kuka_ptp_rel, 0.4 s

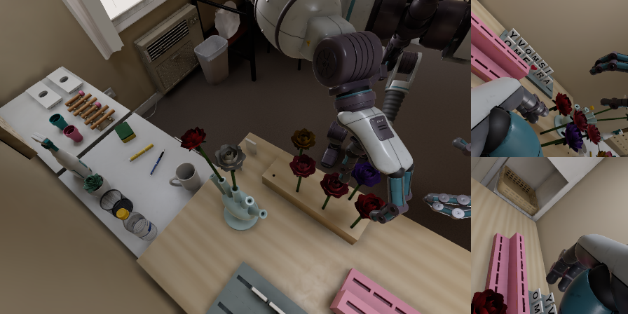R joints -14 146 65 91 110 -40 -2, 857 -21 320, 32 3 -95, 57 79 22, 76, tips 21 10 153, 30 106 154, 5 106 155. L joints 77 48 -13 116 97 -65 82, 696 145 249, -17 -97 -15, -93 11 34, 119, tips 21 14 152, 30 -130 154, 6 -130 154. Torso joints 277. Base. Camera 1133 -103 807, -43 -32 -84, -45 89 -11

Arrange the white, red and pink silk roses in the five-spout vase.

R: PTP_REL {A1 -4.26, A2 -0.38, A3 3.70, A4 4.25, A5 -3.21, A6 0.20, A7 -2.31}
R: GRIP(76.0)
L: PTP_REL {A1 -0.07, A2 0.00, A3 0.02, A4 -0.02, A5 0.02, A6 0.02, A7 -0.06}
